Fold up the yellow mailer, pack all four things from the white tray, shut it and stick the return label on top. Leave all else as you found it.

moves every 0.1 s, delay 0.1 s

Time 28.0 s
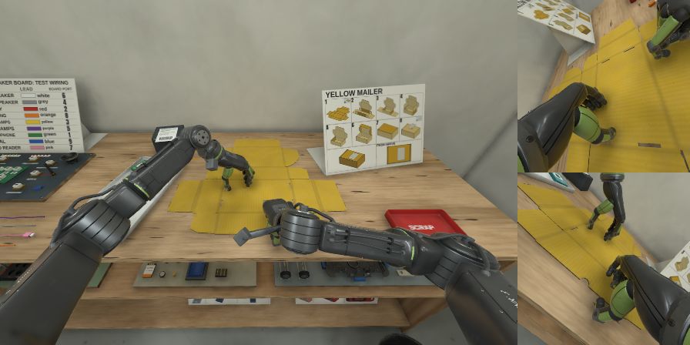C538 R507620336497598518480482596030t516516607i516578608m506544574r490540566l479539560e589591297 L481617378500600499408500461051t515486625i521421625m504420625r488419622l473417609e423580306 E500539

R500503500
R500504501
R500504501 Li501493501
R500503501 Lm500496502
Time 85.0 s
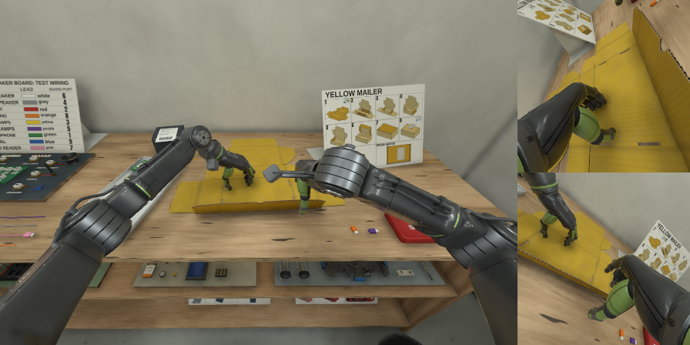C538 R527593341498599513503487599058t515497624i515596625m506544575r490540566l479539559e597578298 L481617379501600500408501460052t515487624i521420626m504420625r488419622l473417609e423580307 E500539

R529511480491511499500e526481485
R518521490494507499500e516490488
R508529502e509502491 Lt503497501
R501526516498501500500
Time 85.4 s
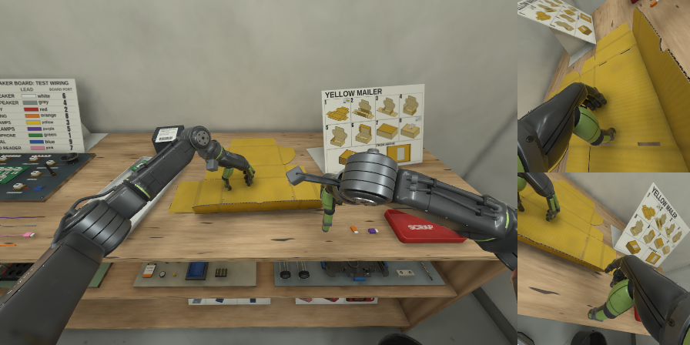C538 R540598332500600502518498598058t515497624i515596625m506544575r490540566l479539559e607571292 L481617379501600501408501460052t515487624i521420626m504420625r488419622l473417609e423580307 E500539

R498516528
R494507535 Li501503500
R491502536
R486499534
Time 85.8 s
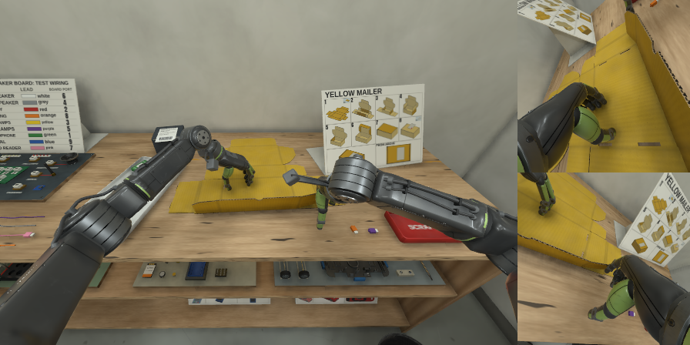C538 R539605342500600500519500598057t515497624i514595625m506544575r490540566l479539559e605573293 L481617379500600500408501460052t515487624i521420626m504420625r488419622l473417609e423580307 E500539

R481497530 Li501503500
R475496523
R470497515i501502500e474496517 Lm500497501
R468499505e474497515 Lt503496500
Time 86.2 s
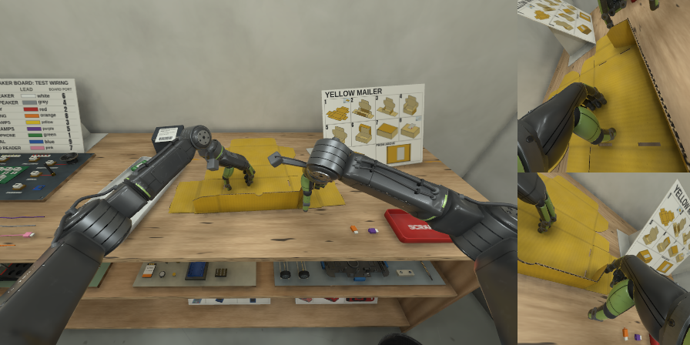C538 R531604355500600500519500598057t515497624i514595625m506544575r490540566l479539559e595573301 L481617379500600500408500460052t515487624i521420625m504420625r488419622l473417609e423580307 E500539

R469499497e476500512
R472501487e480501509
R477502480
R483504477i501499501
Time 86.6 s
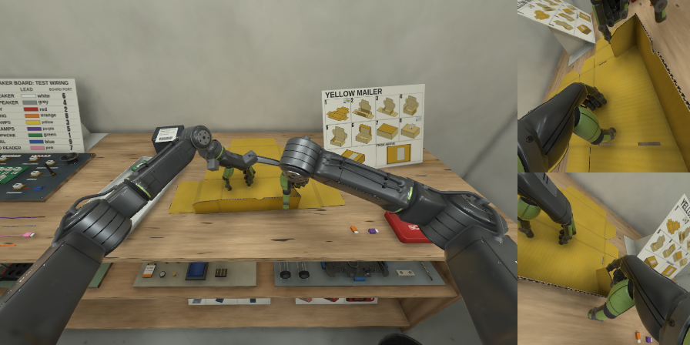C538 R517604352500600500519500598058t515497624i515597625m506544575r490540566l479539559e583573307 L481617379500600500408500460052t515487624i521420625m504420625r488419622l473417609e424580307 E500539

R488505476
R492504477i501498501e498499501
R495503478e500490502
R498503480i500497500e502487502
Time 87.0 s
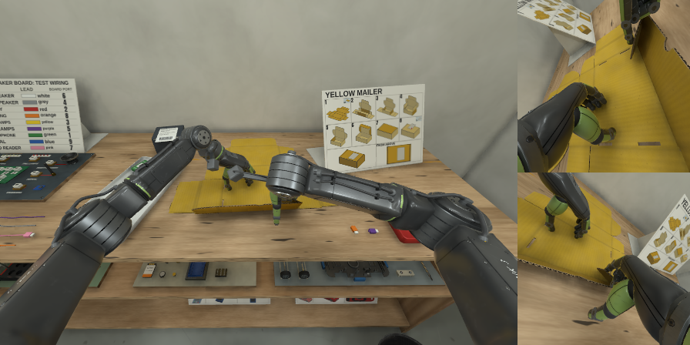C538 R512606342500600500519500598058t515497624i516598626m506544575r490540566l479539559e582574307 L481617379500600500408500460052t515487624i521419625m504419625r488419622l473417609e424580307 E500539

R499503482e502490501
R499502489e500492501
Re499495501 Lt502497500m500498501
hold
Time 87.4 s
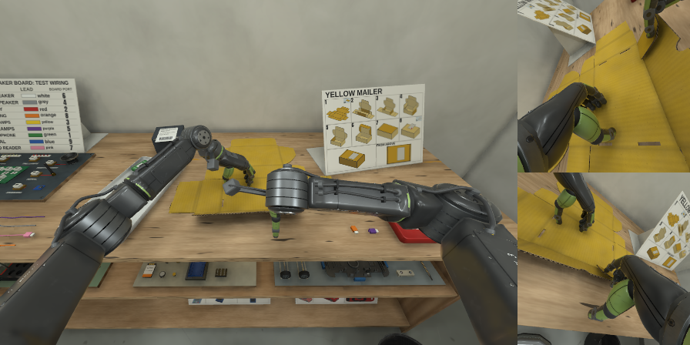C538 R512606335500600501519499598058t515497624i516596625m506544575r490540566l479539559e583569308 L481617379500600500408500460052t515487624i521419625m504419625r488419622l473417609e424580307 E500539

hold
R500500502500500500500i499498500
R500500504 Lt502497501
R499497516
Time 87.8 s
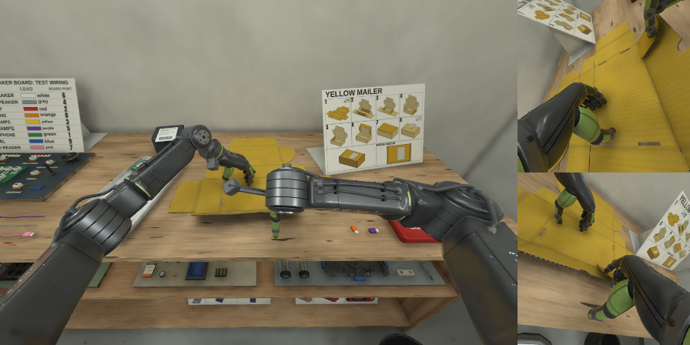C538 R512606335500600501519499598057t515497624i515595625m506544575r490540566l479539559e583569308 L481616379500600500408500460052t515487624i521419625m504419625r488419622l473417609e424580307 E500539

R499494529
R500493533 Li501504500
R501494533i501500500
R501496534i500501500
